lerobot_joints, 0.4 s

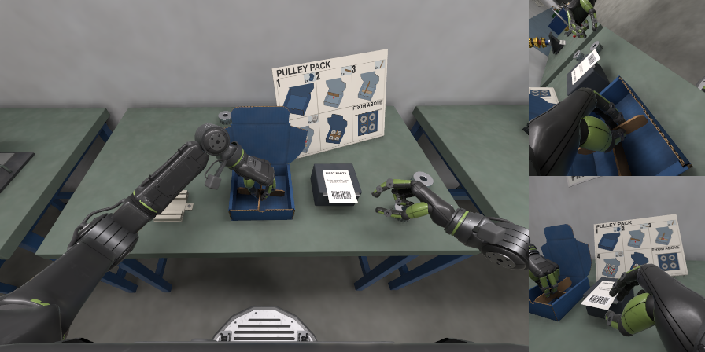R joints -2 96 -43 117 55 28 61, 380 -285 119, 22 77 -60, 94 1 35, 23, tips 15 28 124, 24 66 125, 6 67 125, -10 40 66, -22 39 60. L joints 44 19 -46 90 72 -82 -47, 447 10 51, 1 -2 -100, 8 100 -1, 0, tips 15 -39 124, 23 -52 125, 5 -52 124, -10 -43 56, -22 -41 51. Torso joints 438. Base. Head 0 52. Camera 96 -2 580, 62 0 -78, 0 -100 0
{"right_j1.pos": -2.5, "right_j2.pos": 96.1, "right_j3.pos": -43.3, "right_j4.pos": 116.6, "right_j5.pos": 55.0, "right_j6.pos": 28.3, "right_j7.pos": 60.9, "right_grip.pos": 24, "right_thumb_x.pos": 14.6, "right_thumb_y.pos": 27.8, "right_thumb_z.pos": 123.9, "right_index_x.pos": 23.9, "right_index_y.pos": 65.8, "right_index_z.pos": 125.0, "right_middle_x.pos": 6.5, "right_middle_y.pos": 66.5, "right_middle_z.pos": 125.3, "right_ring_x.pos": -10.3, "right_ring_y.pos": 40.2, "right_ring_z.pos": 66.1, "right_little_x.pos": -21.8, "right_little_y.pos": 38.9, "right_little_z.pos": 59.9, "left_j1.pos": 43.7, "left_j2.pos": 19.0, "left_j3.pos": -45.6, "left_j4.pos": 90.1, "left_j5.pos": 71.7, "left_j6.pos": -82.2, "left_j7.pos": -46.8, "left_grip.pos": 0, "left_thumb_x.pos": 15.3, "left_thumb_y.pos": -39.4, "left_thumb_z.pos": 123.8, "left_index_x.pos": 23.4, "left_index_y.pos": -51.8, "left_index_z.pos": 125.0, "left_middle_x.pos": 5.4, "left_middle_y.pos": -52.3, "left_middle_z.pos": 124.0, "left_ring_x.pos": -10.1, "left_ring_y.pos": -42.8, "left_ring_z.pos": 55.7, "left_little_x.pos": -21.9, "left_little_y.pos": -41.4, "left_little_z.pos": 50.8, "t1.pos": 437.5, "forward.pos": 0.0, "left.pos": 0.0, "turn_left.pos": 0.0, "pan.pos": 0.0, "tilt.pos": 51.6}

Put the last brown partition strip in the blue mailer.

{"right_j1.pos": -2.4, "right_j2.pos": 96.2, "right_j3.pos": -43.4, "right_j4.pos": 116.7, "right_j5.pos": 55.1, "right_j6.pos": 28.4, "right_j7.pos": 60.7, "right_grip.pos": 24, "right_thumb_x.pos": 14.5, "right_thumb_y.pos": 27.6, "right_thumb_z.pos": 123.9, "right_index_x.pos": 23.9, "right_index_y.pos": 65.8, "right_index_z.pos": 125.0, "right_middle_x.pos": 6.5, "right_middle_y.pos": 66.6, "right_middle_z.pos": 125.3, "right_ring_x.pos": -10.4, "right_ring_y.pos": 40.2, "right_ring_z.pos": 65.5, "right_little_x.pos": -21.5, "right_little_y.pos": 38.9, "right_little_z.pos": 59.9, "left_j1.pos": 42.6, "left_j2.pos": 18.9, "left_j3.pos": -45.9, "left_j4.pos": 89.1, "left_j5.pos": 71.2, "left_j6.pos": -80.9, "left_j7.pos": -48.1, "left_grip.pos": 0, "left_thumb_x.pos": 17.3, "left_thumb_y.pos": -60.0, "left_thumb_z.pos": 115.2, "left_index_x.pos": 20.4, "left_index_y.pos": -39.8, "left_index_z.pos": 120.0, "left_middle_x.pos": 5.1, "left_middle_y.pos": -44.3, "left_middle_z.pos": 119.9, "left_ring_x.pos": -10.2, "left_ring_y.pos": -43.0, "left_ring_z.pos": 55.4, "left_little_x.pos": -21.5, "left_little_y.pos": -41.4, "left_little_z.pos": 50.7, "t1.pos": 437.5, "forward.pos": 0.1, "left.pos": 0.0, "turn_left.pos": 0.0, "pan.pos": 0.0, "tilt.pos": 51.6}
